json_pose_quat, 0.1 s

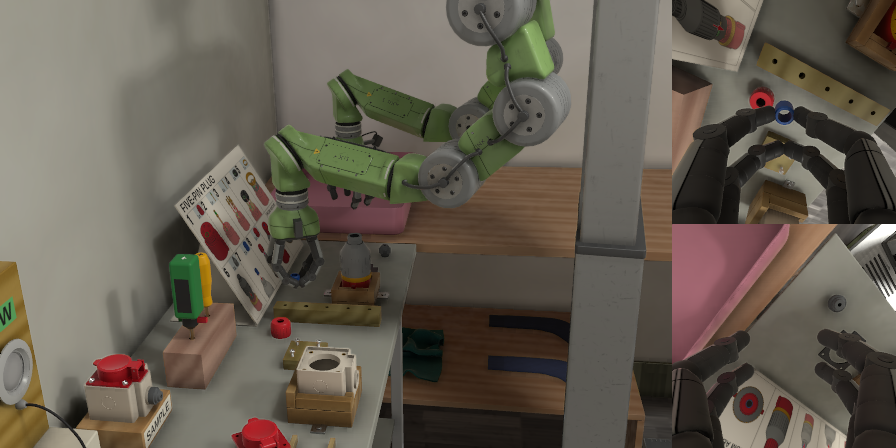R 451 -276 910, 0 0 -100, -77 63 0, 63, tips 19 -39 147, 18 40 146, -18 39 147, -18 -40 147. L 442 139 895, 1 0 -100, -86 -52 -1, 14, tips 18 15 146, 18 -15 146, -18 -6 143, -18 7 143. Base. Camera -68 1493 1582, 28 -89 -37, -96 -28 -4
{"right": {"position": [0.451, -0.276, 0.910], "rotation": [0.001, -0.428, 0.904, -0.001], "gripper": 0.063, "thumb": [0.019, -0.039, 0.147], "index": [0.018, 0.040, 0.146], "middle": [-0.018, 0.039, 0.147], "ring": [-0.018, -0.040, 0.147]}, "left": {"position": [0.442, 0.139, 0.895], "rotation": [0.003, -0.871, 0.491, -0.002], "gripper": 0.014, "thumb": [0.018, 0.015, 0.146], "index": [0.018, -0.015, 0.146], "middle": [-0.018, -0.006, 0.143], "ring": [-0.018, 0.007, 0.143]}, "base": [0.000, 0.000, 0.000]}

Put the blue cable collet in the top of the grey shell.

{"right": {"index": [0.018, 0.039, 0.146], "middle": [-0.018, 0.040, 0.146]}, "left": {"position": [0.420, 0.094, 0.919], "rotation": [-0.001, -0.871, 0.491, 0.000], "gripper": 0.000, "thumb": [0.018, 0.007, 0.143], "index": [0.018, -0.002, 0.141], "middle": [-0.018, -0.003, 0.142], "ring": [-0.018, 0.003, 0.141]}}
